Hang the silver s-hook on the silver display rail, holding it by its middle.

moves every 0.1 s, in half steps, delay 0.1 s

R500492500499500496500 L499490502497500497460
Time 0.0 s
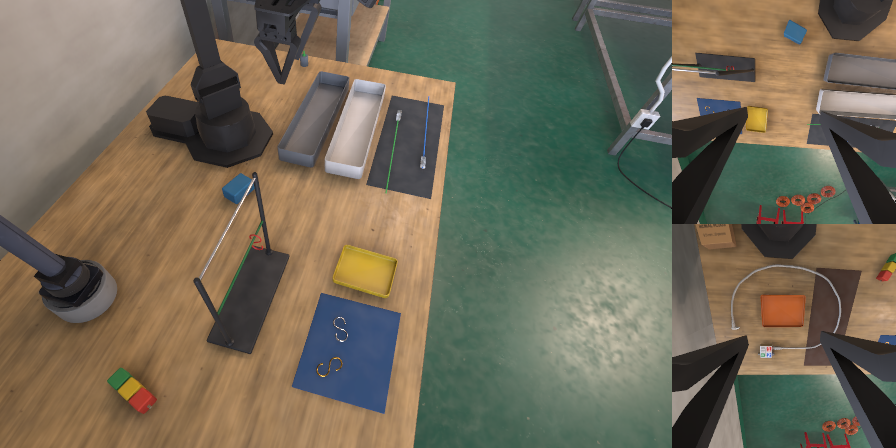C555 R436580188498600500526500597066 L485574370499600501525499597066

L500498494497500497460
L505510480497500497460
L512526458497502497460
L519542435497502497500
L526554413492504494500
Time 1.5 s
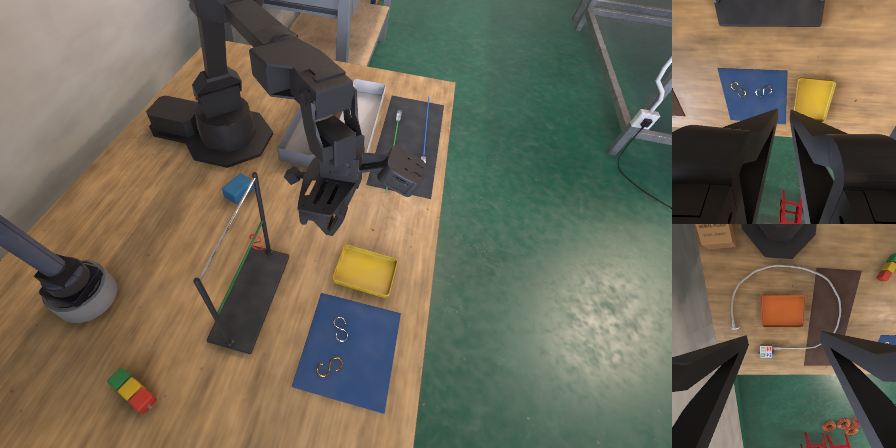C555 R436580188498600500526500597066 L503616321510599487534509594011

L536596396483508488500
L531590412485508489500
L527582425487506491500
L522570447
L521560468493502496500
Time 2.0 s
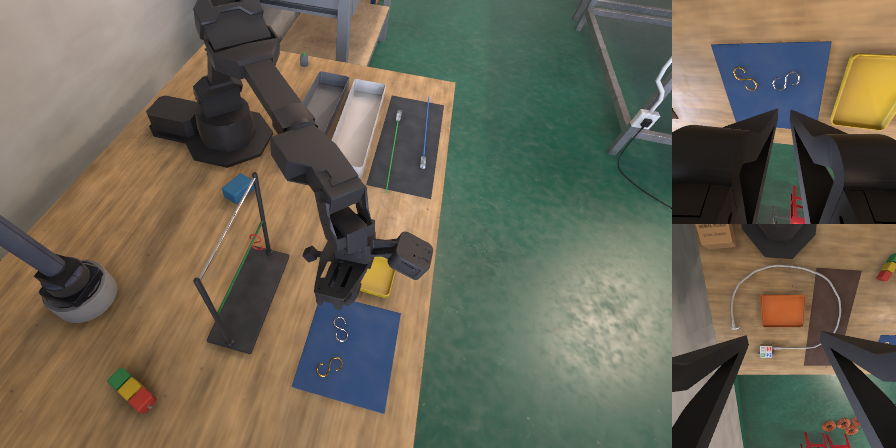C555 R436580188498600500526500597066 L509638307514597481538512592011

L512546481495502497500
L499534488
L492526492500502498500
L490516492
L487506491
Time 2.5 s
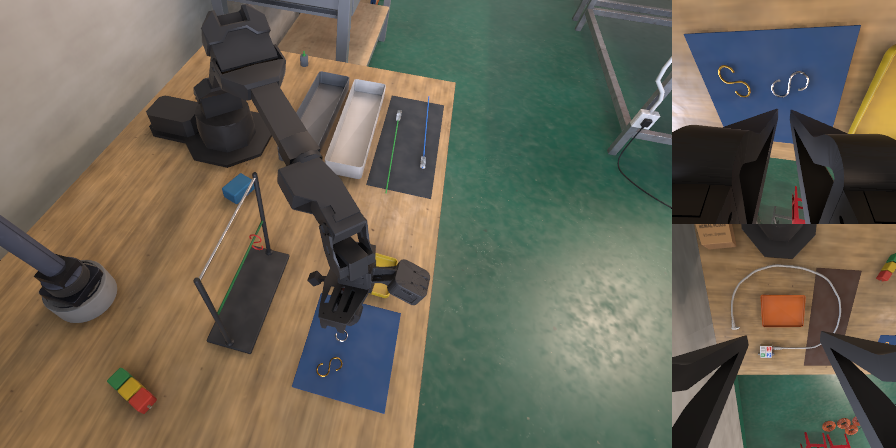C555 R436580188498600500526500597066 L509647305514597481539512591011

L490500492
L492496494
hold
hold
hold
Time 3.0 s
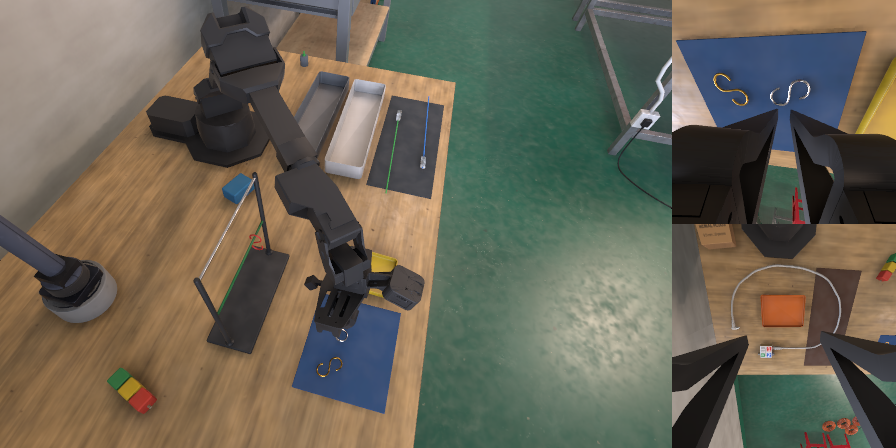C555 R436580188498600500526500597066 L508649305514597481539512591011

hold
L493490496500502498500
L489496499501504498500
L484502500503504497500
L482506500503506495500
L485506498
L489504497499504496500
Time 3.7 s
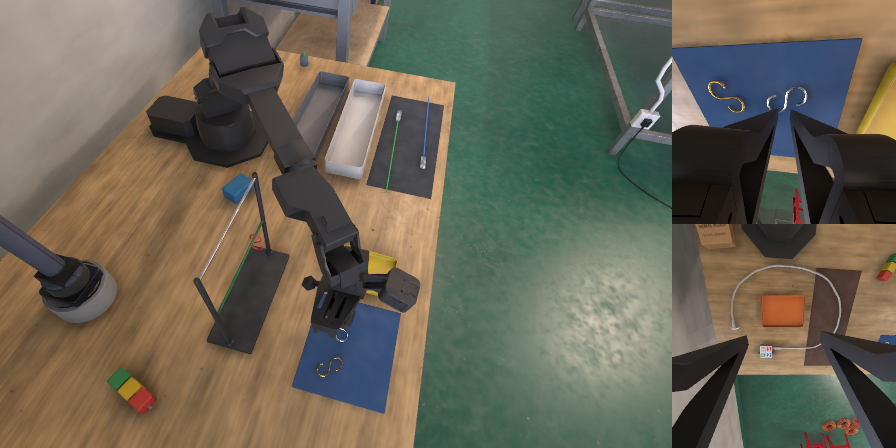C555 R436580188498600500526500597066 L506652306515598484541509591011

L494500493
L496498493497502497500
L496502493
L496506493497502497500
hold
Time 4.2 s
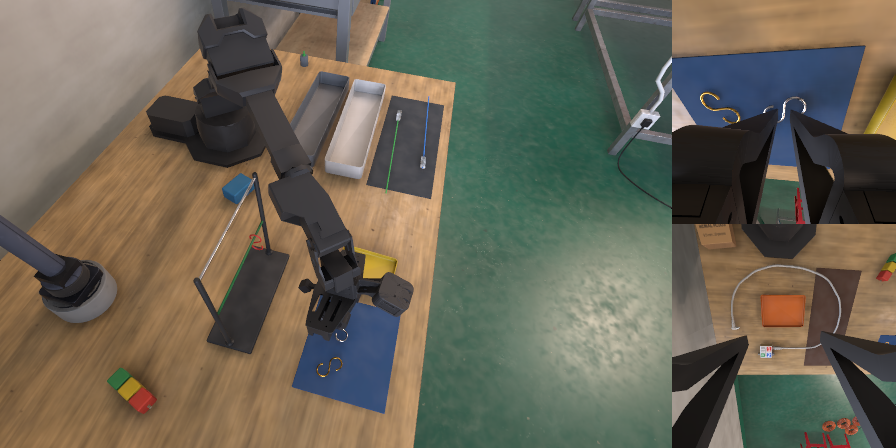C555 R436580188498600500526500597066 L506654306516597484542508590011

hold
hold
L496490493495500497489
hold
hold
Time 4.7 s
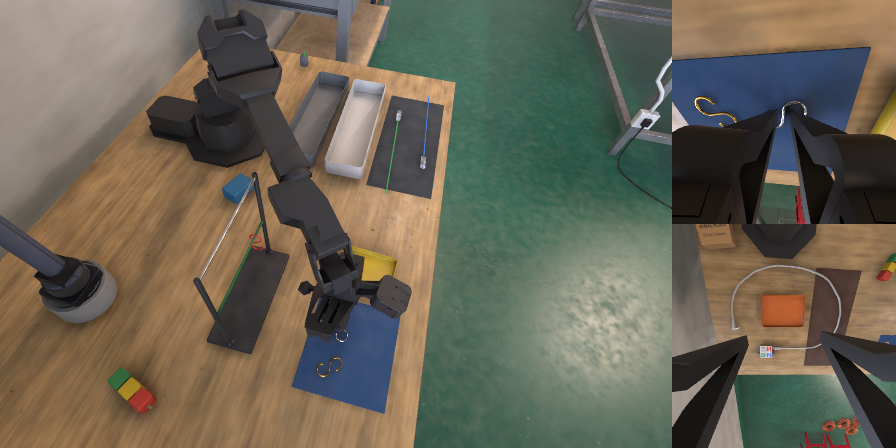C555 R436580188498600500526500597066 L506656306517597484543508590003

hold
L494482493496500501500
L498448490492494502500
L500410490487484507500
L496376491483472515500
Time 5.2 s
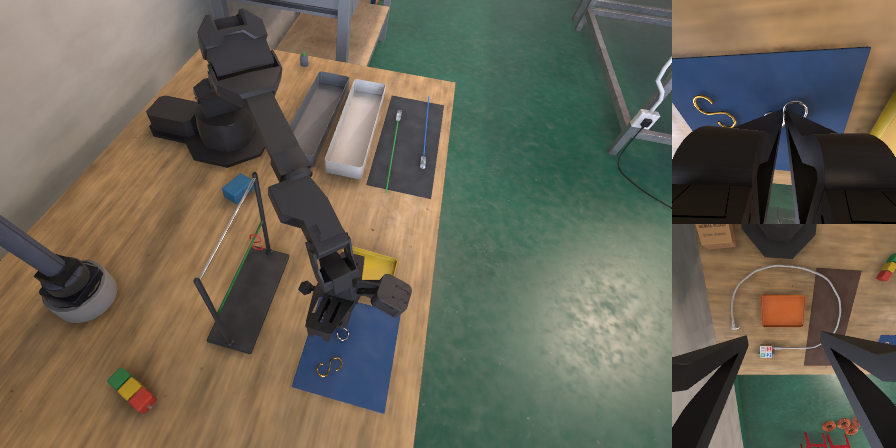C555 R436580188498600500526500597066 L505655306514598484540509591002

L495346489478462520500
L490334492478452526500
L483336496479446532500
L472340497480444536500
L466344496481444538500
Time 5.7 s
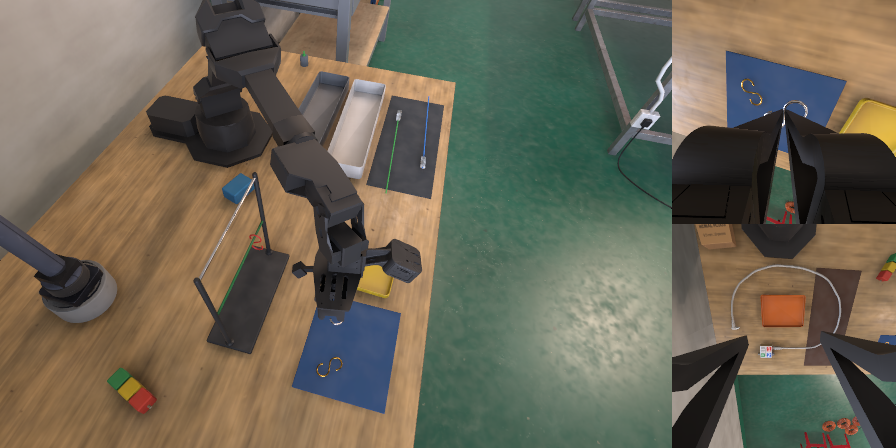C555 R436580188498600500526500597066 L501635306500598480506520598002

L465350499481446540500
L465356499484446541500
L465362501484446543500
L465368501486448545500
L462372503486450545500
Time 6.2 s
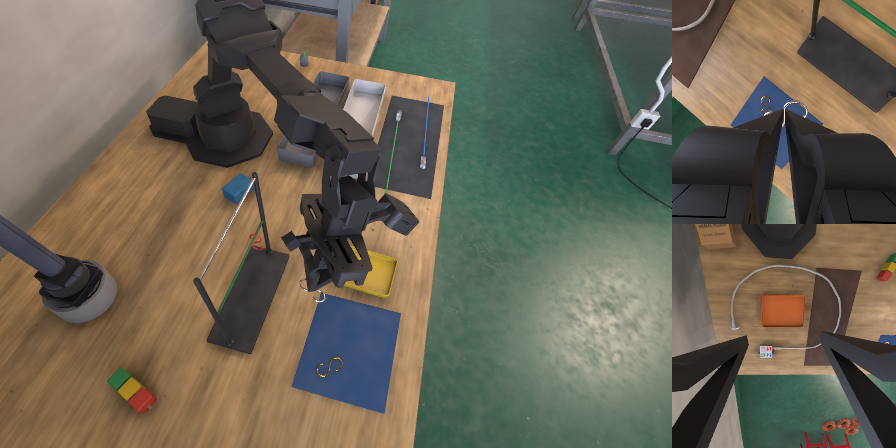C555 R436580188498600500526500597066 L493617306479594472462518591002

L460376504489450546500
L457384509491452548500
L455394509492452551500
L455400511492454551500
L456406513495456553500
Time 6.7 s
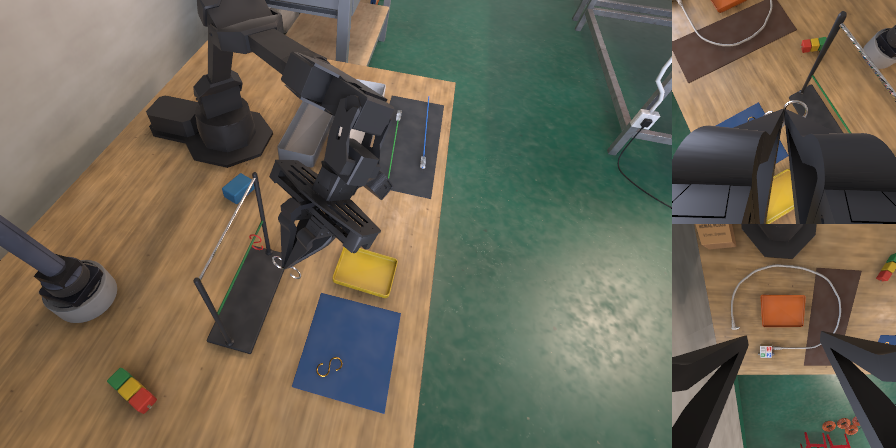C555 R436580188498600500526500597066 L484603307459583462430498572002

L456412513495458555500
L456418515498460556500
L459430518498464556500
L462440520500468556500
L467452523499472552500
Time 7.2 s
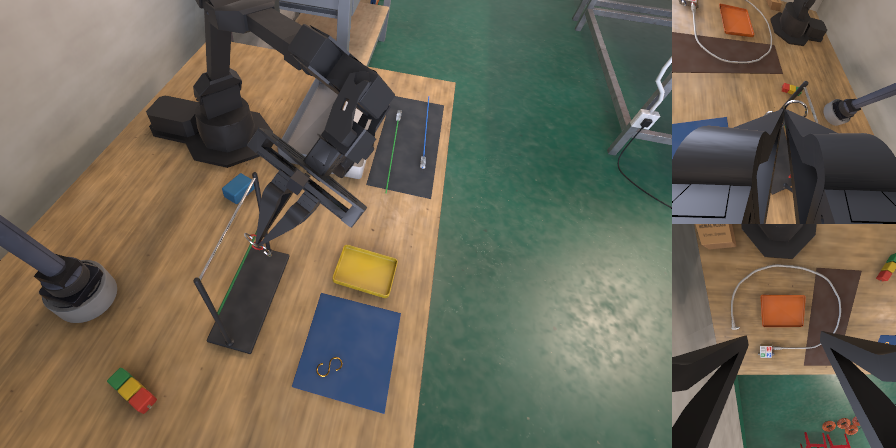C555 R436580188498600500526500597066 L476594309441564451421466550002

L471462524499476546500
L477472524496482534500
L483478523496488524500
L489480521493492514500
L493482520
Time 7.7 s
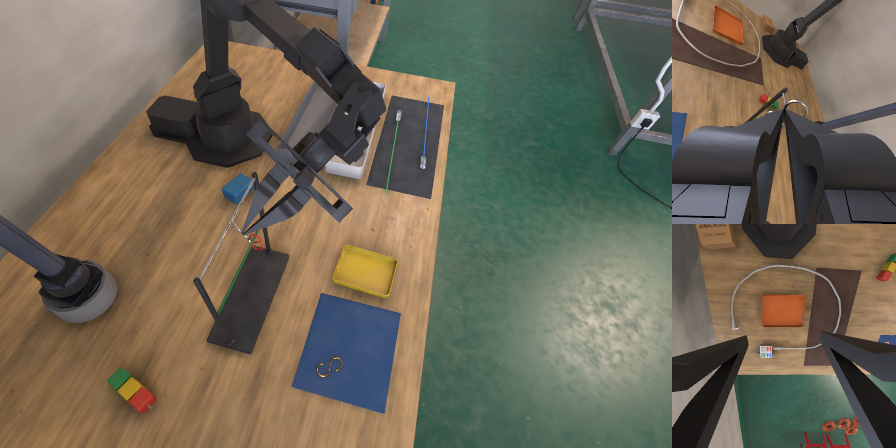C555 R436580188498600500526500597066 L471595312433550446427445540002

L496480517
L495478514
L497476511
hold
hold
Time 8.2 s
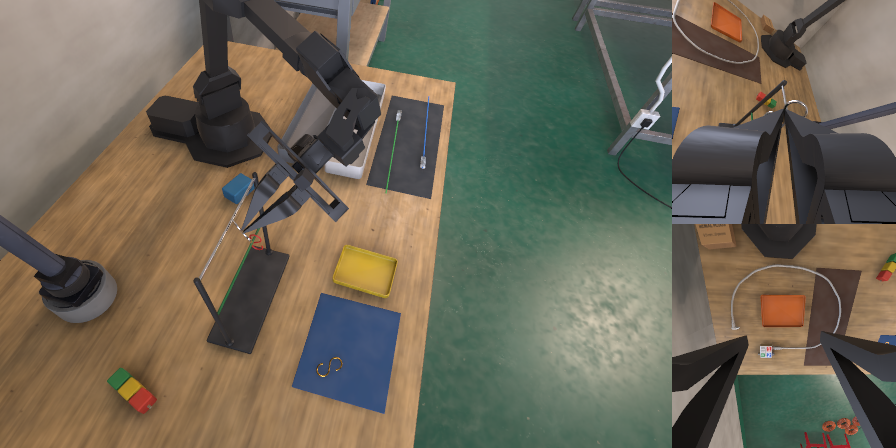C555 R436580188498600500526500597066 L471597314432549445427444540002

L500470506
hold
L500470506493498498500
hold
L500470506491500496500
L495474514485506491500
L489480521478512485500
L486486526478512485500
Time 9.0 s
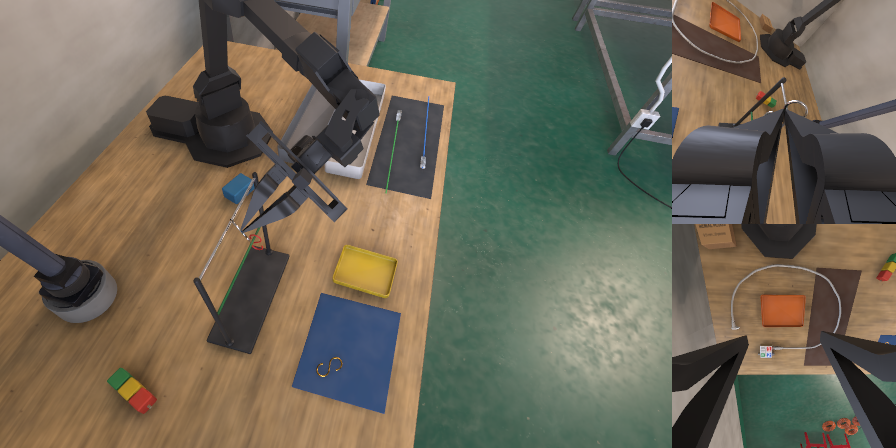C555 R436580188498600500526500597066 L470598315432549446427448544002

L484492529483508488500
L488494526487502491500
L491494523
L494492518490498494500
L496490516
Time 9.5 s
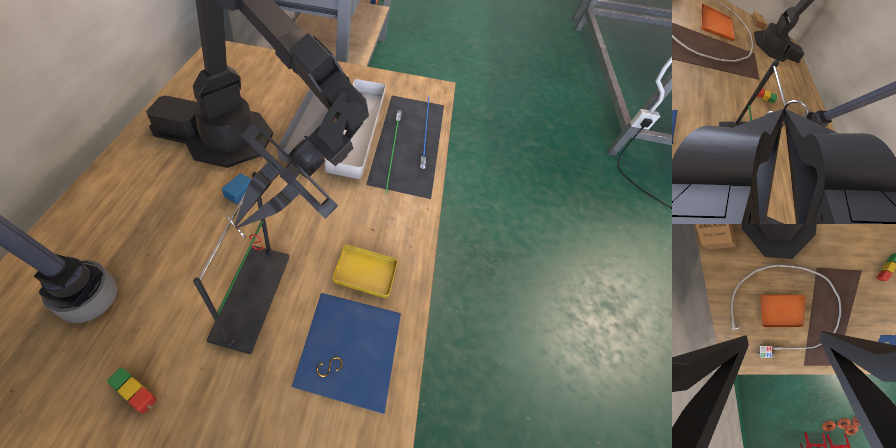C555 R436580188498600500526500597066 L467602320432549446427453550002

L498488515
L497486513493496496500
L497486513
L499488511
L500496508495498497500
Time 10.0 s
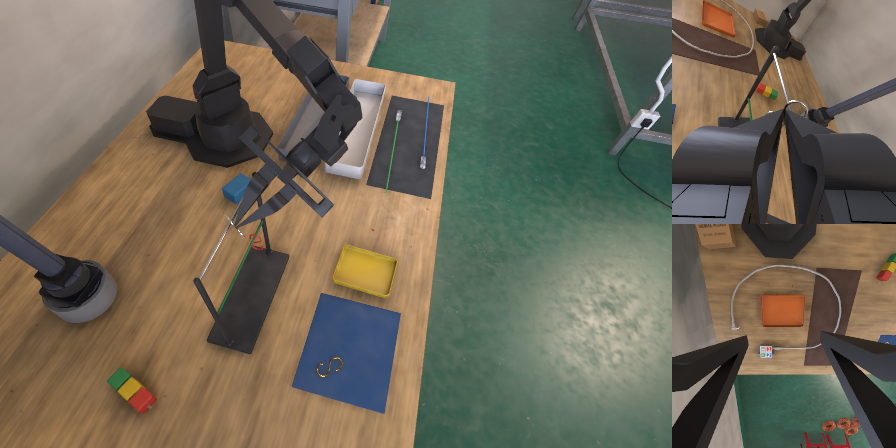C555 R436580188498600500526500597066 L466604322433549445426454550002

L505506505498498499500
L509508502
L509508502
hold
hold
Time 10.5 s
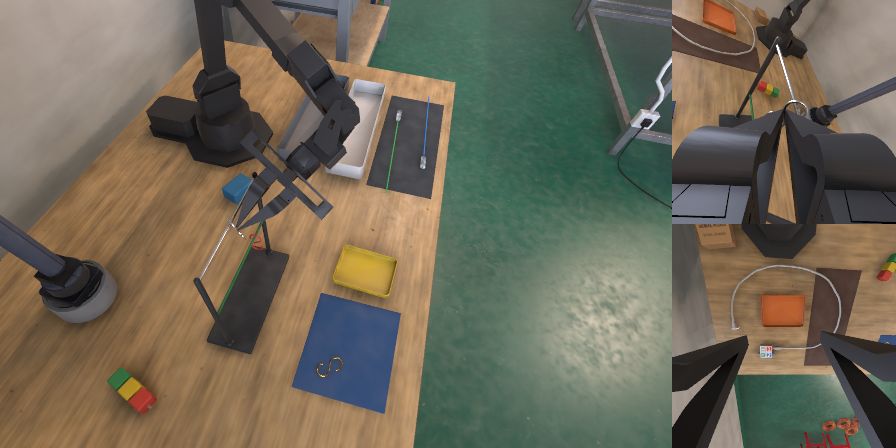C555 R436580188498600500526500597066 L466607322433550445426455549002

hold
hold
L506492500498500500510
L506492500498500500508
hold
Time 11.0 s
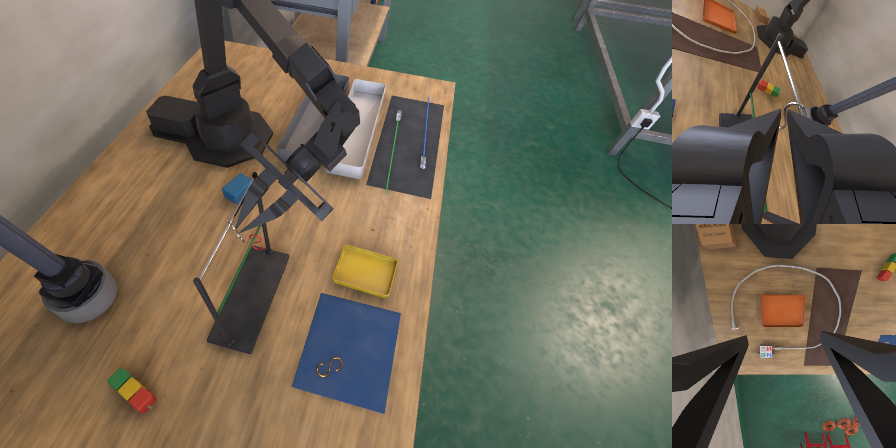C555 R436580188498600500526500597066 L466608322432549445426454549011

L506488499
L506486499495498497500
L509472502495498495500
L514458507492498494500
L520448514
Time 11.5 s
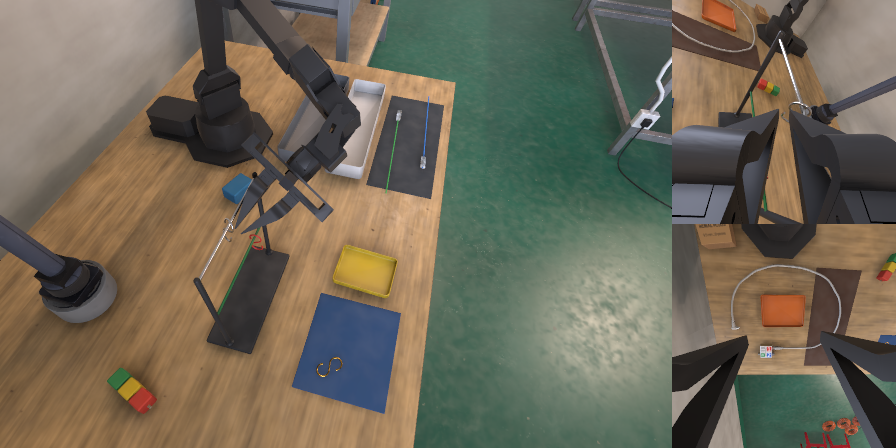C555 R436580188498600500526500597066 L467608323432550446426454549010

L530440519
L538432530492498494500
L547424538494498493516
L550410543
L551400547494498493527
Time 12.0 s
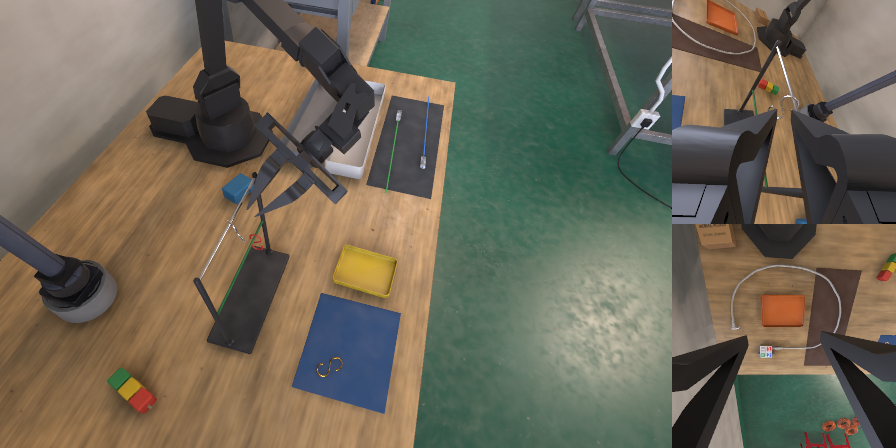C555 R436580188498600500526500597066 L473601328433550445426454549022

L546394544
L541394541494498493500
L531402532
L520414524
L510432516
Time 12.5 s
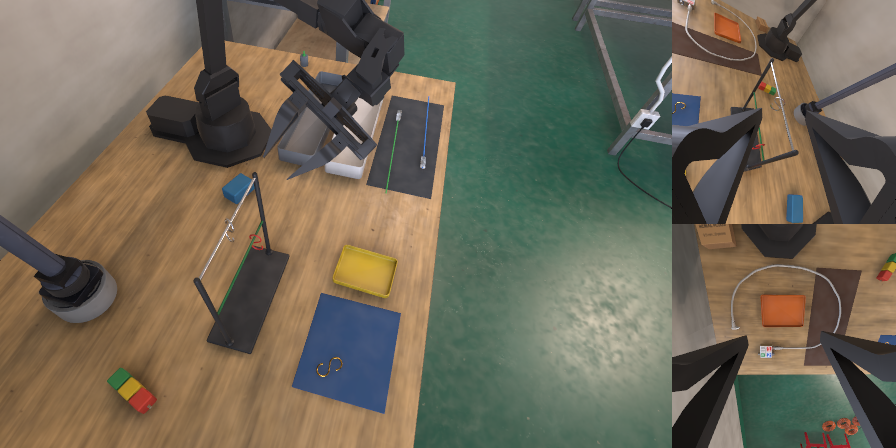C555 R436580188498600500526500597066 L481587335433551445425454548040

L505446511
hold
hold
L499466504493498496500
hold
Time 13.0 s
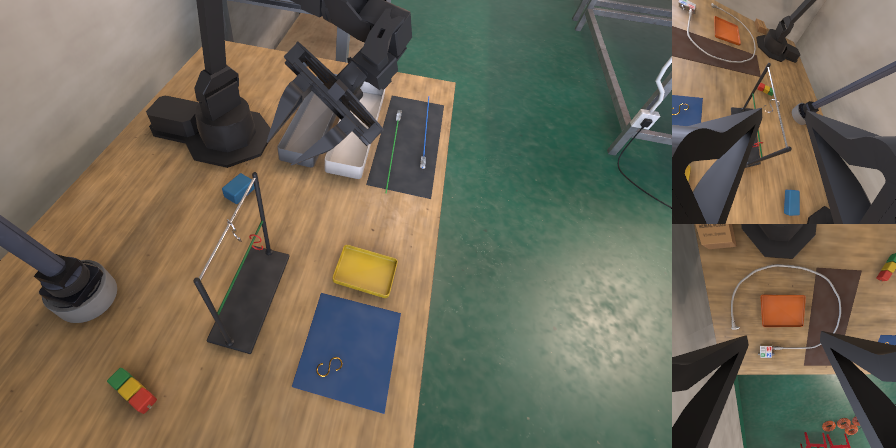C555 R436580188498600500526500597066 L482584336433551445425454548040

hold
hold
hold
hold
hold
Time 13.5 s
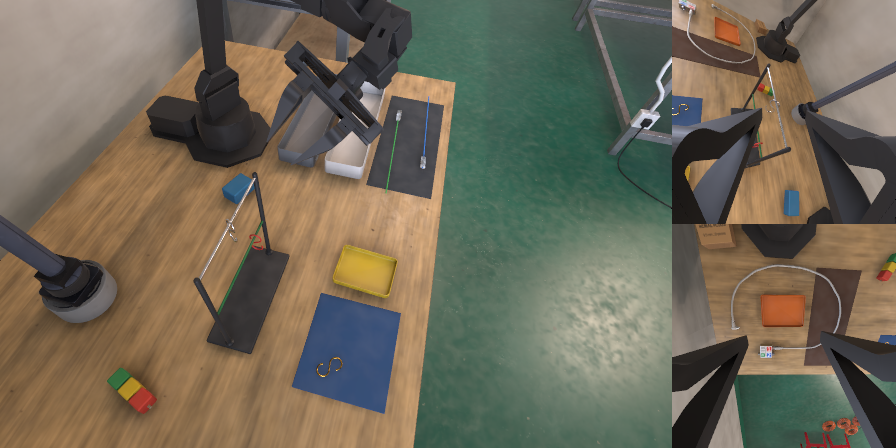C555 R436580188498600500526500597066 L482584336433551445425454548040

hold
hold
hold
hold
hold
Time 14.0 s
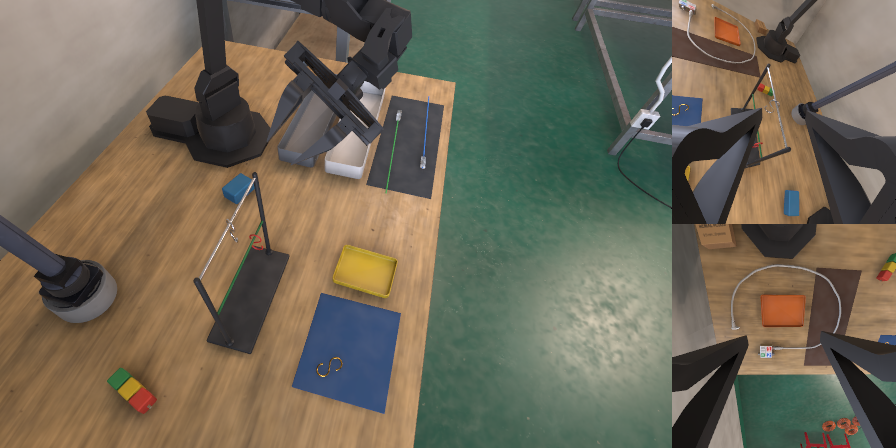C555 R436580188498600500526500597066 L482584336433551445425454548040

hold
hold
hold
hold
hold
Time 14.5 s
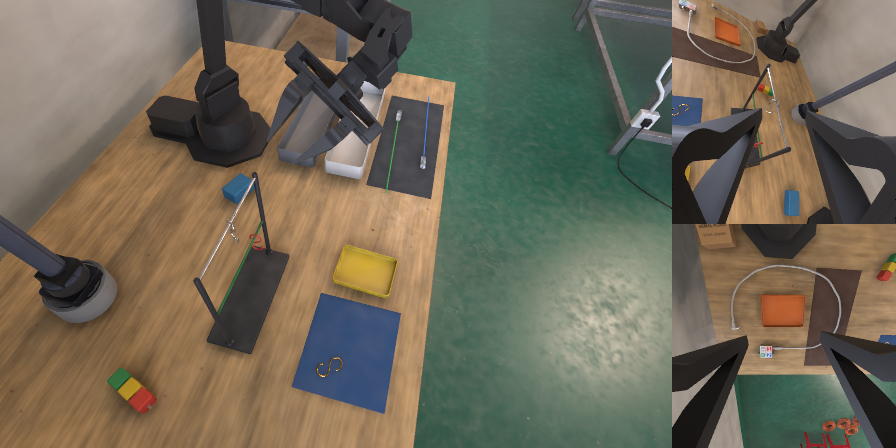C555 R436580188498600500526500597066 L482584336433551445425454548040

done
